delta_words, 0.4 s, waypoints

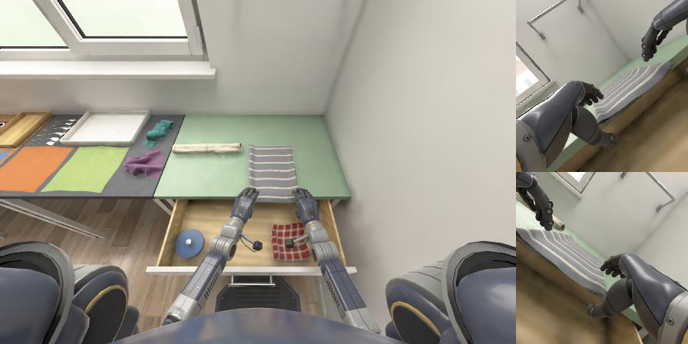R 165 678 323, -9 77 63, -10 -64 76, 76, tips 15 2 124, 21 92 125, 4 92 125, -12 93 122, -28 94 107. L -20 677 325, 23 77 60, -27 64 -72, 76, tips 15 -2 124, 21 -92 125, 4 -92 126, -12 -93 121, -28 -94 108. Base. Head 0 54. Camera 1497, 0 81 58, 100 0 0

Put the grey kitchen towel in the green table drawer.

R down 32 away 4 tipright 1 open 1t500500500i500500500r500500500l500500500 L right 1 down 32 away 4 ccw 1t500500500i500500500m500500500r500500500l500500500 B500500500
